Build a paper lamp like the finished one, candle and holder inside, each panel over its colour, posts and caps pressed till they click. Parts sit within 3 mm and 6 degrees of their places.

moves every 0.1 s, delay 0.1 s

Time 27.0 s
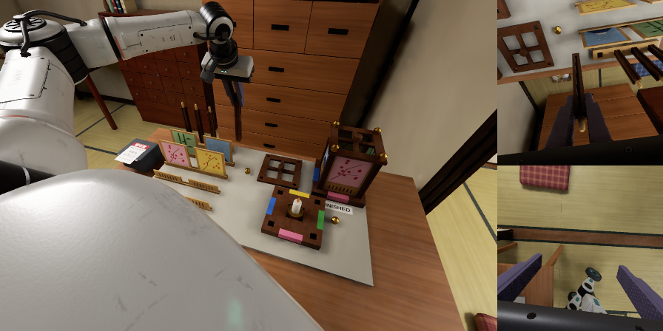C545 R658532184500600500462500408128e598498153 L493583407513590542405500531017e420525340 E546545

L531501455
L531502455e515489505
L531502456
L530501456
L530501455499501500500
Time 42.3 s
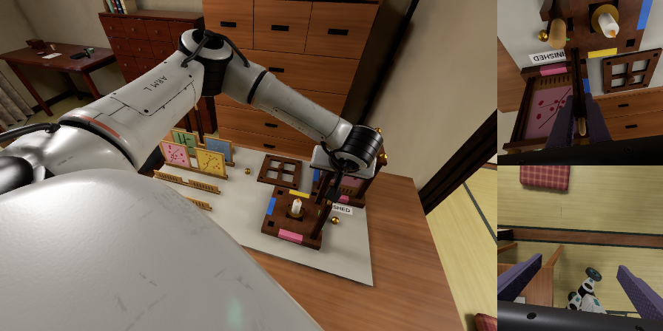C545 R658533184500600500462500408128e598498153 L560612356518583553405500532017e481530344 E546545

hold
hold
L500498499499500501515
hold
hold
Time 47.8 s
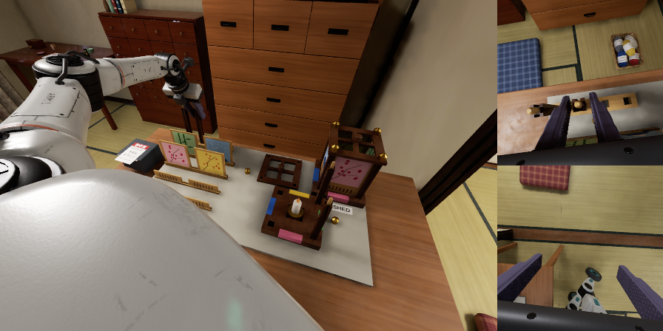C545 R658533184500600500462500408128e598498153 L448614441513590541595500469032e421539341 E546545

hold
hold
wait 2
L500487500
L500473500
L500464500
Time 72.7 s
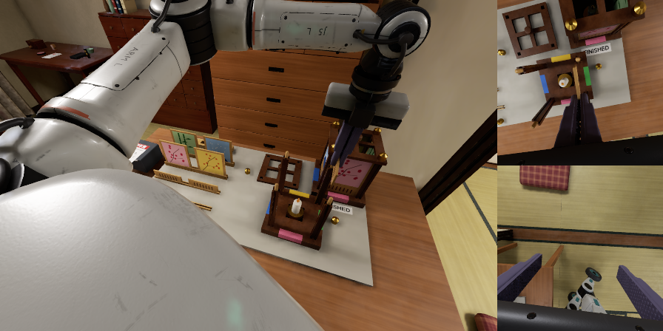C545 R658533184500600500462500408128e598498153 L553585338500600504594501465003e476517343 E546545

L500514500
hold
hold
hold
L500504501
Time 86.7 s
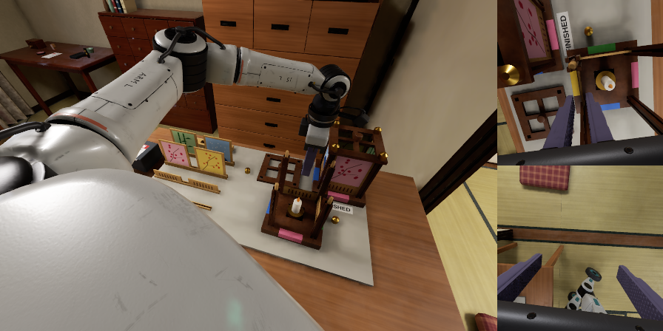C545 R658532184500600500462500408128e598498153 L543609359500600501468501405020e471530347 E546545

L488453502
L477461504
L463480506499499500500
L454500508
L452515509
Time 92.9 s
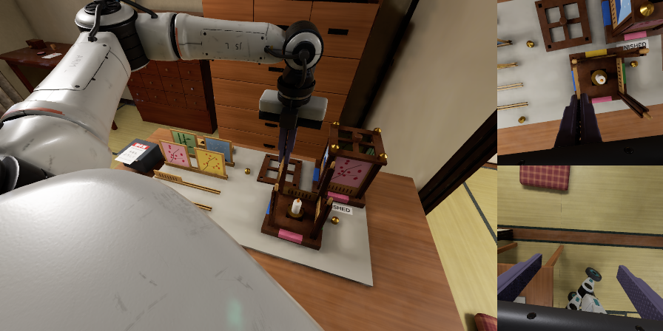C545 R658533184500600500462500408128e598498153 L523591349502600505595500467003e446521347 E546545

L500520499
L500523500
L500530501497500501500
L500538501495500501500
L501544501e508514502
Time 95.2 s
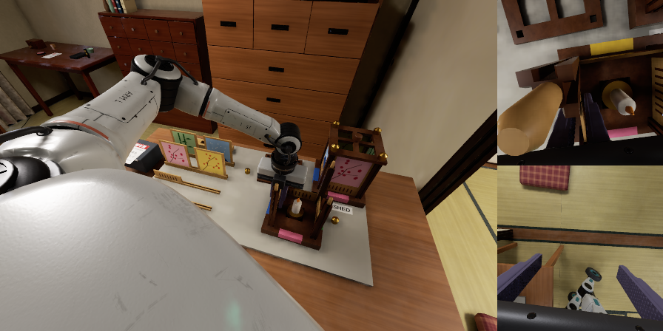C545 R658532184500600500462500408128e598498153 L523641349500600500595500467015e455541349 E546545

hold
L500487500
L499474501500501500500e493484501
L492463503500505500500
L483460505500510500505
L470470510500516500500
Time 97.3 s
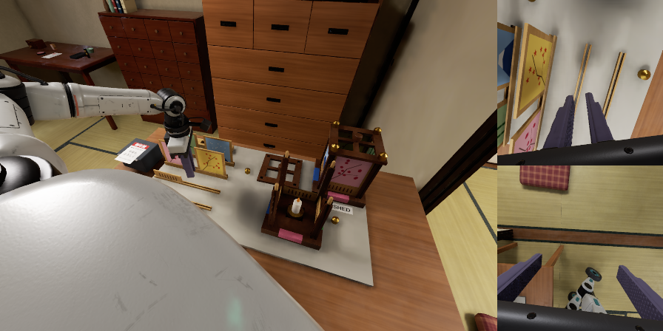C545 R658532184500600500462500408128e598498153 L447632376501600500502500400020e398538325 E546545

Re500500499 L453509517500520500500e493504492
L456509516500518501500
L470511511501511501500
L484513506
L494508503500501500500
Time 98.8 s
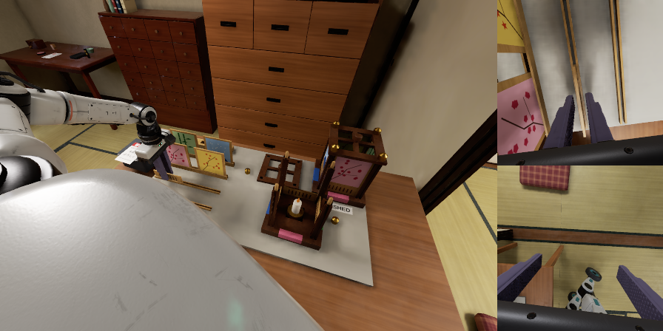C545 R658532184500600500462500408128e598499153 L422646385500600500469500405020e399539325 E546545

hold
L500500500
hold
hold
hold
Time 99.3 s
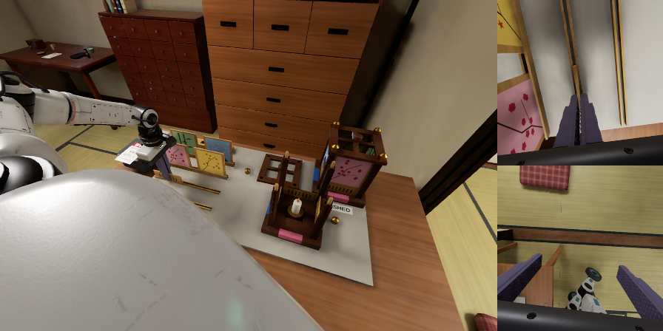C545 R658532184500600500462500408128e598499153 L422647385500600500469500405003e400539326 E546545

hold
hold
L500487500
L503473498
L516467492
L530467485
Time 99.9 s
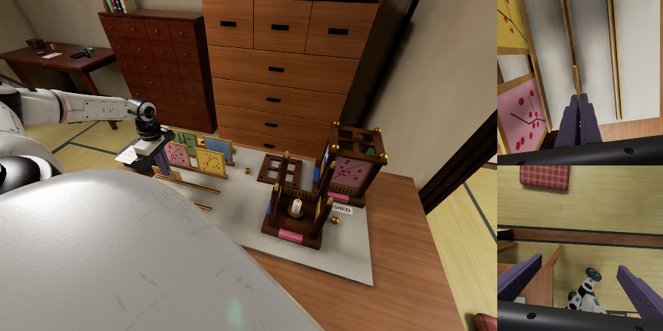C545 R658532184500600500462500408128e598498153 L424640384500600501469501405003e397539323 E546545

L539472481499500499500
L543477478
L546479476
L546478477
L546478477499501499500
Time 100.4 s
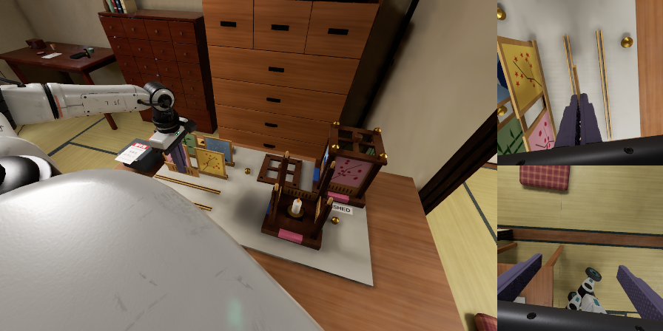C545 R658532184500600500462500408128e598498153 L446625373500600500469501405003e395538320 E546545

L545479477
L545479477
L546478477499500499500
L546478477
L545479477499500499500
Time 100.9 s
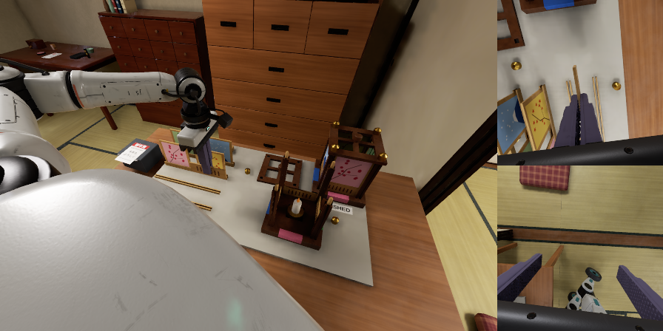C545 R658532184500600500462500408128e598498153 L471613360501600500469500405003e401537328 E546545

L545479477
Re500499500 L545478477500501499500e530490521
L546478477500501498500e534487520
L546478477
L545479477499500499500
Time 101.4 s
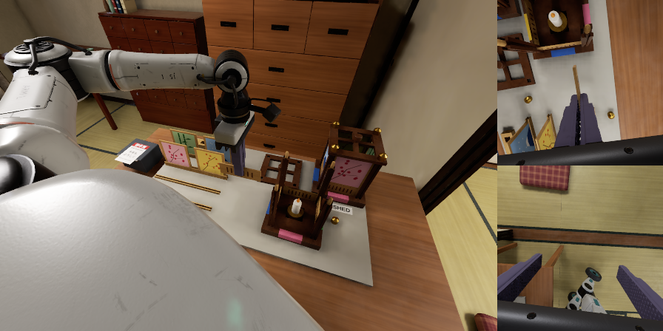C545 R658533184500600500462500408128e598498153 L496601347503600500468501405003e418533339 E546545

L545479478
L545479478
L545479477499500499500e546482508
L546480477e546483505
L544485478500501498500e545488502
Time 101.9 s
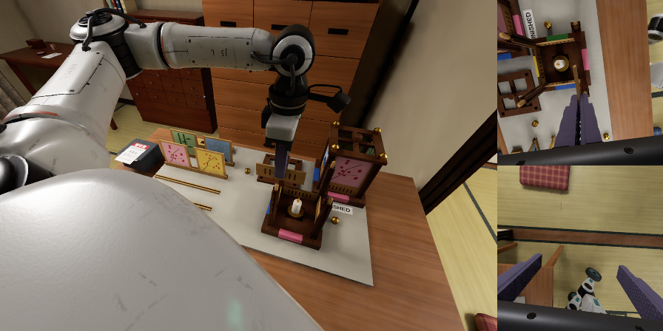C545 R658532184500600500462500408128e598498153 L521589334503600499468500405003e442525347 E546545

L531500484
L516512492
L505511498
L501504500
hold
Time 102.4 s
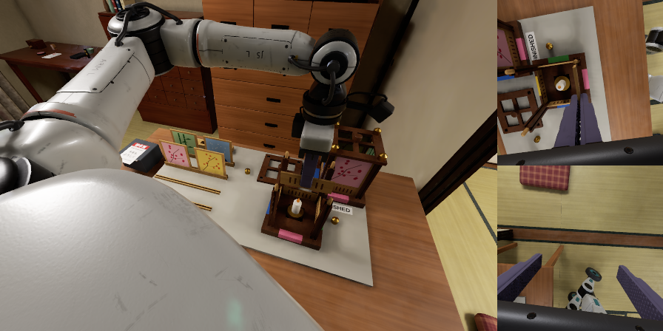C545 R658533184500600500462500408128e598498152 L533590328505600499467500406003e457523348 E546545

hold
L498504500
L497509500
L498516500
L499522500
L500528500501500502500
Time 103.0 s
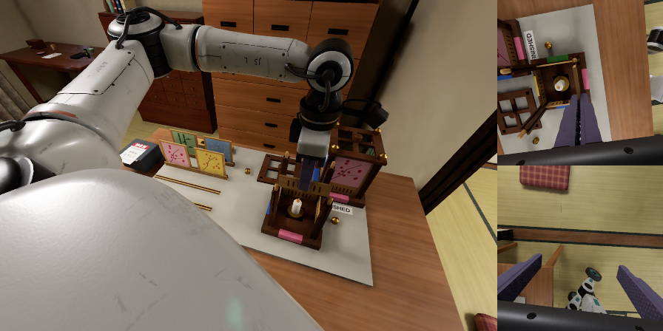C545 R658533184500600500462500408128e598498153 L532594328505600499467500406003e456525348 E546545

L500533500501500504500
L500542501501500504500
L500549501501500503500e513516500
L500552500
L500552500
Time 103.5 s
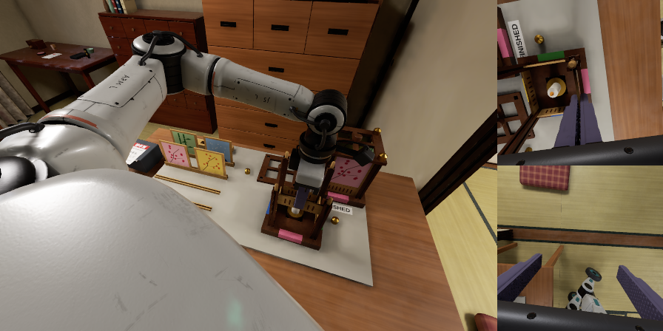C545 R658533184500600500462500408128e598498153 L533614328499600500467500406003e462532348 E546545

L500548500
L500542500
L500531500
L500520500
L500509500
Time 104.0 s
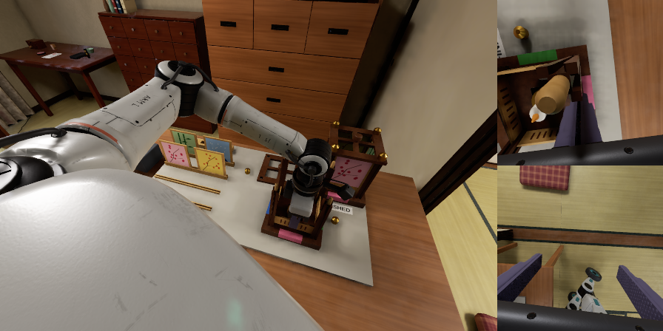C545 R658532184500600500462500408128e598498153 L533638328499600500467500406003e466543348 E546545

hold
hold
L500501501500500500512
hold
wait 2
L500500500
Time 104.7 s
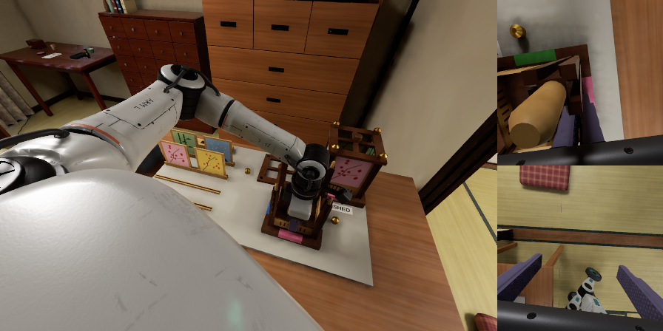C545 R658532184500600500462500408128e598498153 L533641328499600500467500406015e466544347 E546545

hold
hold
hold
L500486500
L500471500
L501458500
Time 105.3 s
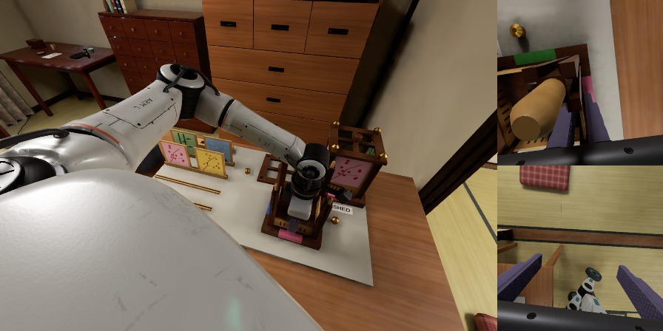C545 R658532184500600500462500408128e598498153 L533638328499600500467500406015e466543348 E546545

L500450500500500501509e495475502
L500446500e493472501
L499446500500500500500e492474500
L495448504
L489450510
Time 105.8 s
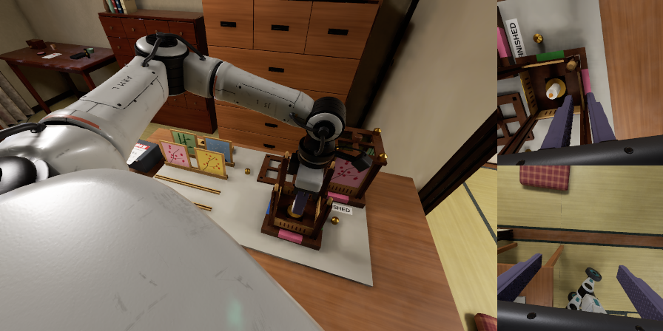C545 R658533184500600500462500408128e598498153 L533612329500600501467501406024e462531348 E546545

L478460519500499501500
L469472528
L464486533
L461497535
L460504536
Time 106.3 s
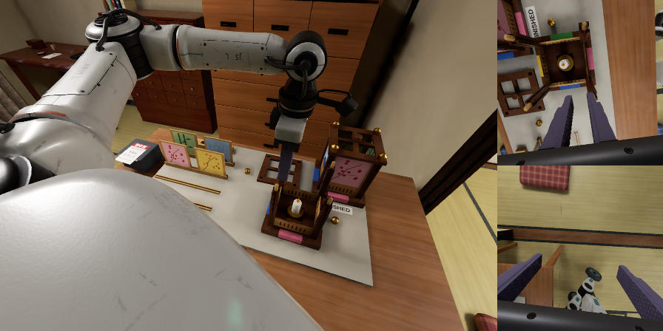C545 R658533184500600500462500408128e598498153 L520593340500600501468500405024e445526348 E546545

L460508536500499500500
L460509537
L460509536e470505489
L460509536
L461508536
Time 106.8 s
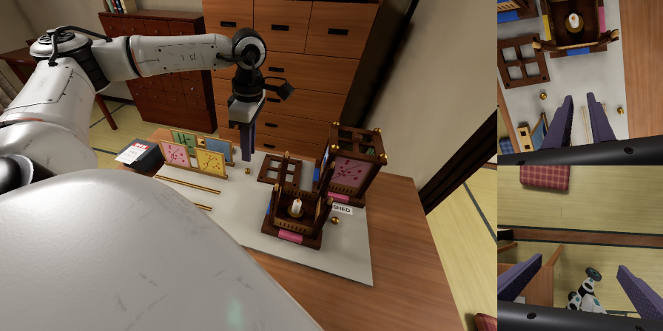C545 R658533184500600500462500408128e598498153 L498596360500600500469500405024e425530342 E546545

L460509536
L461509536
L461511536
L462515534500499500500
L467524530
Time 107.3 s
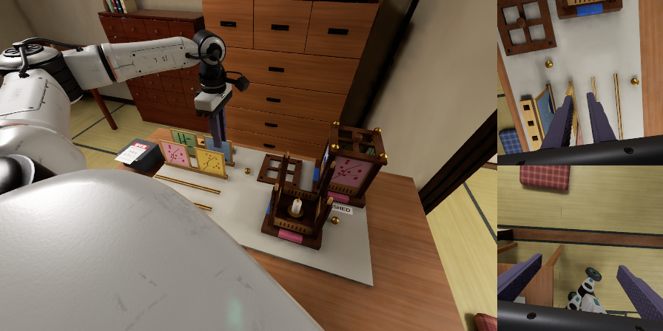C545 R658532184500600500462500408128e598498153 L476601380500600500469500405024e414534337 E546545

L473532525
L484531515
L494525506
L499513501
hold
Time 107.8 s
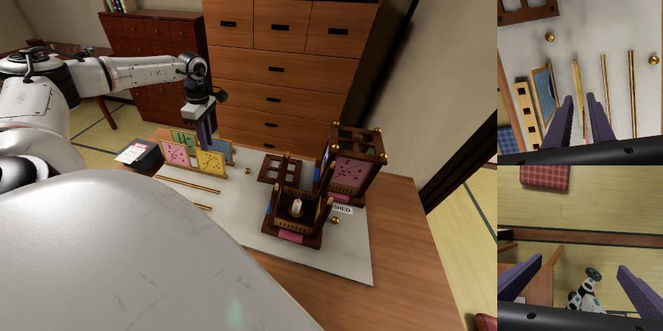C545 R658532184500600500462500408128e598498153 L464616391500600499469500405024e413536337 E546545

hold
L501513500
L501526500
L501530500
L501526501501500500476e505501504
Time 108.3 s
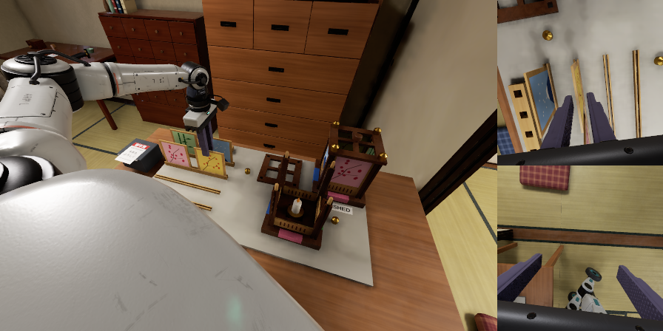C545 R658532184500600500462500408128e598498153 L464622391500600500470500405024e414537338 E546545

L501515500e504499503
L500505500
hold
hold
hold
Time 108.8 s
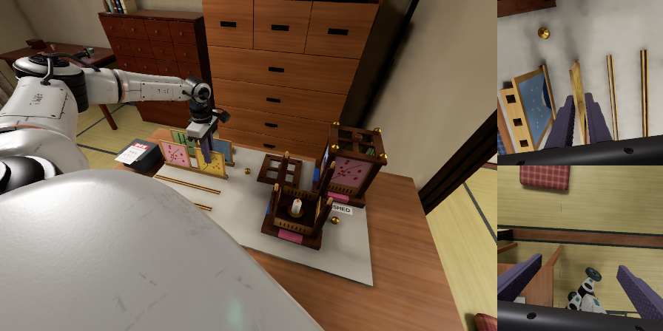C545 R658533184500600500462500408128e598498153 L464630391500600501470501405007e416538339 E546545

hold
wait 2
L500487500
L501472500500499500500
L503460499500495500500
L507456497500489500500
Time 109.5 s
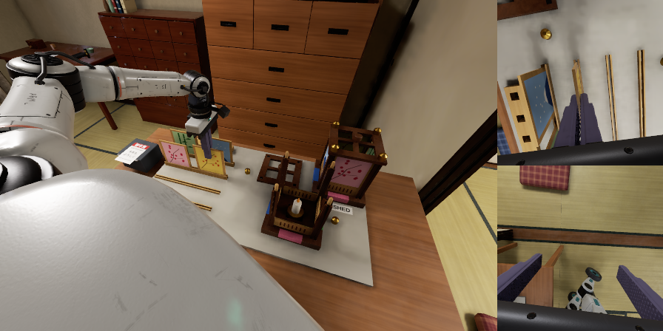C545 R658533184500600500462500408128e598498153 L464624391500600501470501405003e415537338 E546545

L514461494499480500500
L520470492499472500500
L525476490499468499500
L528479489500467499500
L529481488500467499500
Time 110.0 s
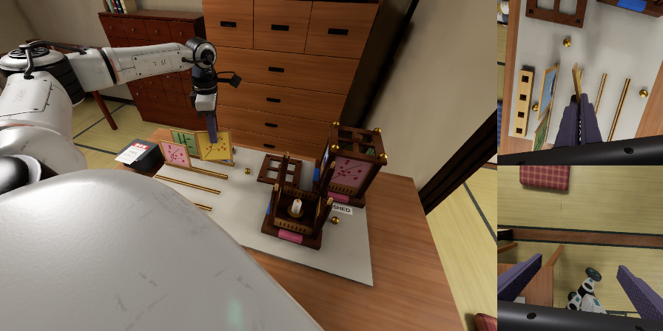C545 R658533184500600500462500408128e598498153 L472605388501600500511500401003e415534338 E546545

L529482488499467500500e515492507
L529482488499467499500e515491507
L529482488499468499500e516492507
L529482488499468499500e518490507
L528482489499467499500e519490507
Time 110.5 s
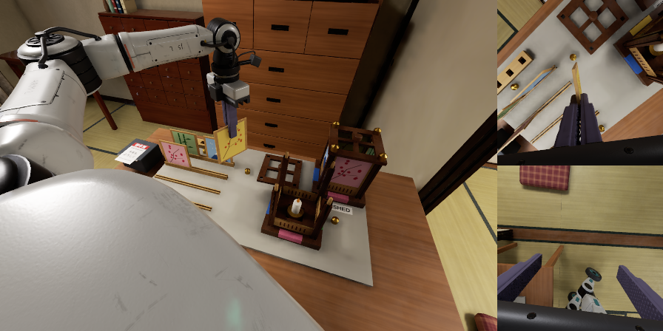C545 R658533184500600500462500408128e598498153 L488594381502600500567499426003e423530342 E546545

L528482489499467499500
L529482488499467499500
L529481488499467500500
L529482488499467500500
L529482489499468499500
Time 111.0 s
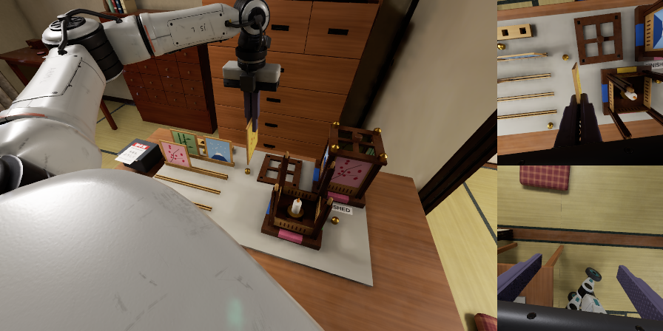C545 R658533184500600500462500408128e598498153 L504584375502600500598498479003e434525345 E546545

L528482489499468499500
L528482488498467500500
L529482488498467500500
L529481488499467500500e525485499
L529482489499467499500e526484498
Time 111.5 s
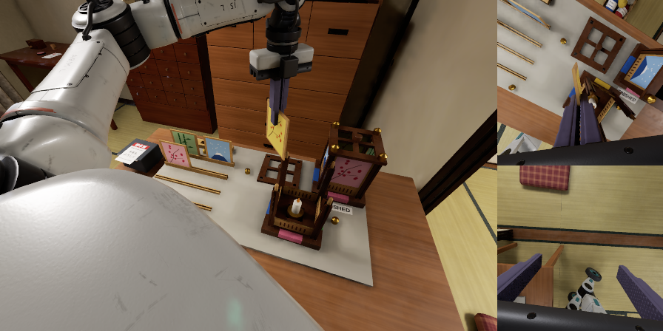C545 R658533184500600500462500408128e598498153 L520574368503600499592498540003e447520347 E546545

L530483488499467499500
L530487488499468500500
L531495487499468500500
L531504488498470499500
L521514492499480499500
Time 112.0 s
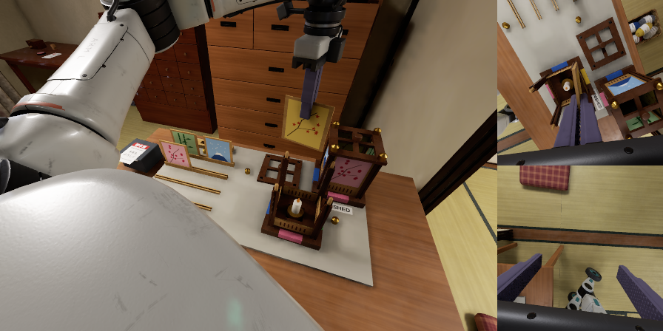C545 R658533184500600500462500408128e598498153 L537567361504600499551499586003e462513345 E546545

L509519497500491499500
L502514499500497499500
hold
hold
L500500500500500501500
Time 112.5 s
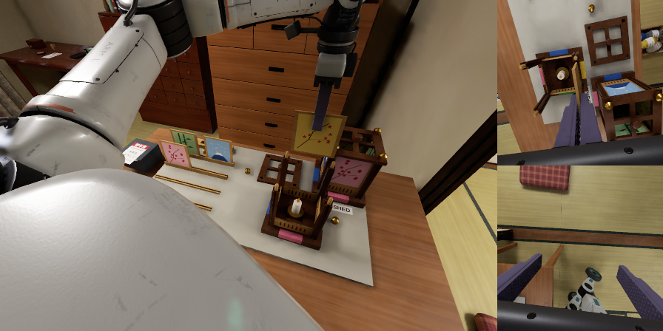C545 R658533184500600500462500408128e598498153 L543573359505600499533499594003e466515345 E546545

hold
L499500500
L499500500
L499502500
L499505499
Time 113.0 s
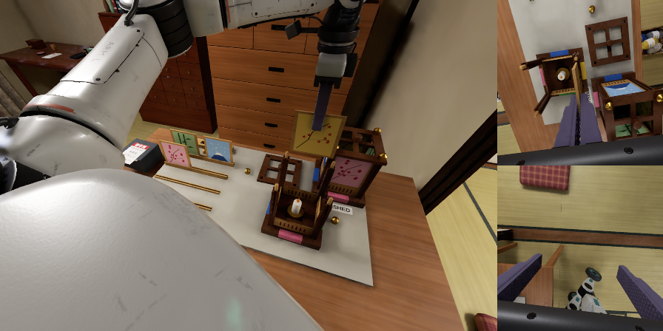C545 R658533184500600500462500408128e598498153 L543573359504600499533499594003e466515345 E546545

L498512499
L499518500
L500520501
L501522500500500501500
L502530499501500503500
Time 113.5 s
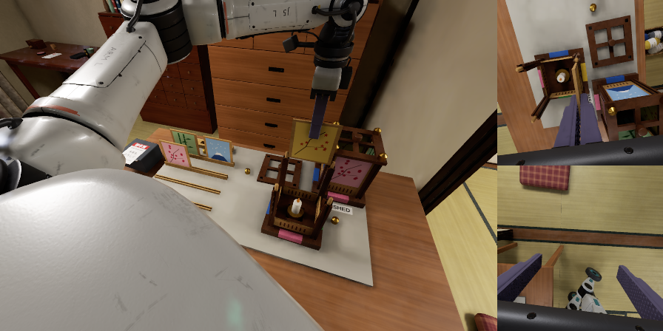C545 R658533184500600500462500408128e598498153 L542580359504600499533499594003e465518346 E546545

L503538498501500504500
L503544499500500503500
L501546500499500501500
L500542500e502514501
L500535500
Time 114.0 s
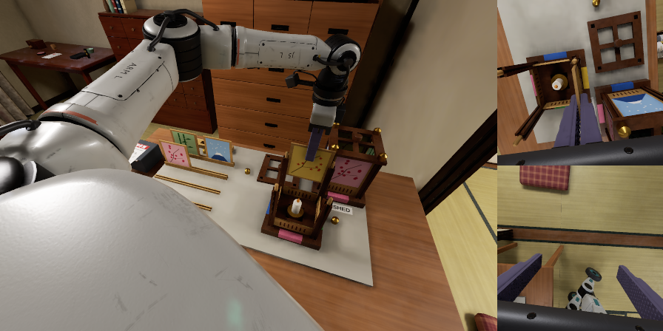C545 R658533184500600500462500408128e598498153 L543601359500600500533500594003e469526347 E546545

L500525499
L500516499499500500500
L500508499
hold
hold
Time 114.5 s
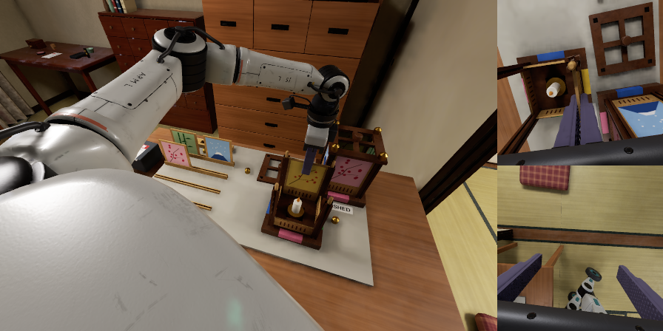C545 R658532184500600500462500408128e598498153 L543612359500600500533500595003e471530347 E546545

hold
L499502500499500500512
hold
hold
hold
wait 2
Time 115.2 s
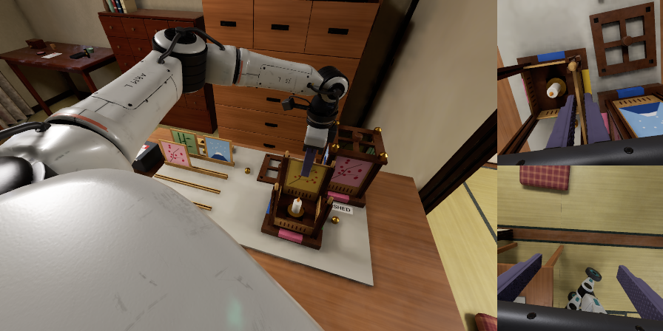C545 R658532184500600500462500408128e598498153 L543613359500600499533501594015e471530347 E546545

hold
hold
hold
L500486500
L500472500
L498460501500503500500
